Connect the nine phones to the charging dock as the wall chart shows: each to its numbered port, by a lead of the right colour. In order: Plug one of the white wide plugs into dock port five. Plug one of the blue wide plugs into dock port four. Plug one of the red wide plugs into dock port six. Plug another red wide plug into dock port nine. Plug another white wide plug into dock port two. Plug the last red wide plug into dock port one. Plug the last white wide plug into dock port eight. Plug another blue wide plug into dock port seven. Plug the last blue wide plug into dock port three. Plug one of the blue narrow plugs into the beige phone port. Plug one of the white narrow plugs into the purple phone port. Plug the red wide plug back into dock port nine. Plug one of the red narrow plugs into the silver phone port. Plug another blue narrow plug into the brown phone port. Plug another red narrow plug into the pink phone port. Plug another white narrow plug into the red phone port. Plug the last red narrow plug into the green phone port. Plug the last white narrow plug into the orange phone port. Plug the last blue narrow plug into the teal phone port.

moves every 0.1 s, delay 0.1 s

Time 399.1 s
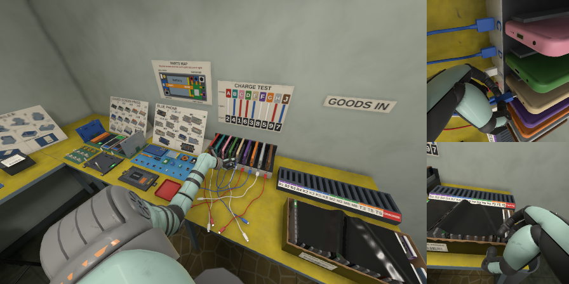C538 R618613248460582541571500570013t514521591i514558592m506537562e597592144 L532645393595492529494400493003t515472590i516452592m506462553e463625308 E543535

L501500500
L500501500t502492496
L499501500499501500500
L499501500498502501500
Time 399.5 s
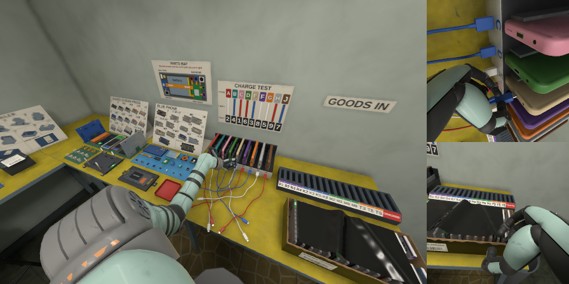C538 R618613248460582541571500570013t514521591i514558592m506537562e597592144 L532645393595492529494400493003t515472590i516452592m506462553e463625308 E543535

L498499501494505504500t502491496i501509495
L497496502490508505500t502489495i501511494
L497495502489508505500t503487494i501512493
L497495503491507504500t503485493i501513491
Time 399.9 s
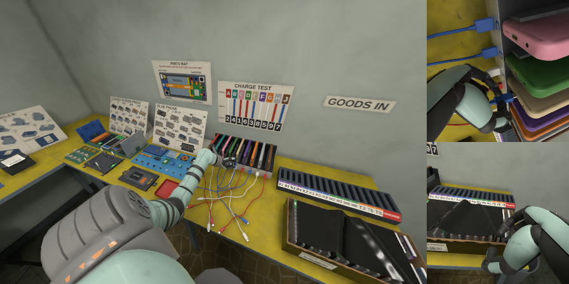C538 R618613248460582541571500570013t514521591i514558592m506537562e597592144 L532645393598500521499400504003t515473590i517452592m506462553e463622314 E543535

L498497502496503501500t503484491i501515489
L500498501501499499500t504482490i503516488
L500499500502498499500
hold
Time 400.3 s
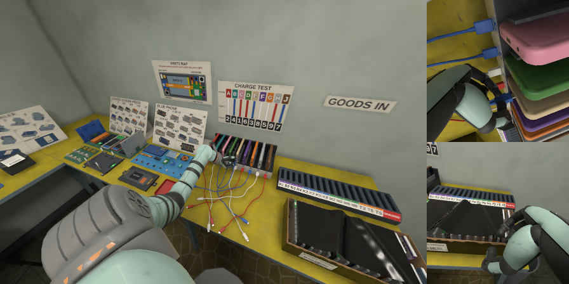C538 R618613248460582541571500570013t514521591i514558592m506537562e597592144 L532644393598502519501400508003t515473590i515452592m506462553e462620317 E543535

Li504516489
hold
Lt504479487i504518486
Lt505475483i506522482
